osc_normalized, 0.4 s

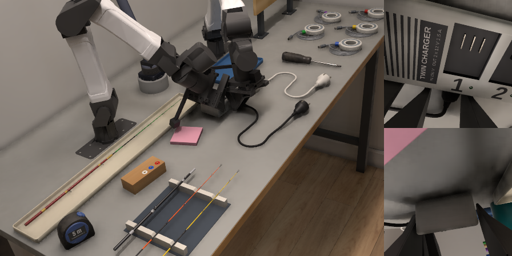R 274 -61 826, 8 73 -68, -99 11 0, 75. L 334 -9 818, 16 -3 -99, 11 99 -2, 40. Camera 983 -1038 1555, -53 65 -55, 82 56 -12

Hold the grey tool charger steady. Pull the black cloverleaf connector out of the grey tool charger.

[0.002, 0.003, 0.000, 0.008, -0.005, 0.001, -0.59, -0.002, 0.005, -0.004, 0.009, 0.004, 0.002, -0.07]
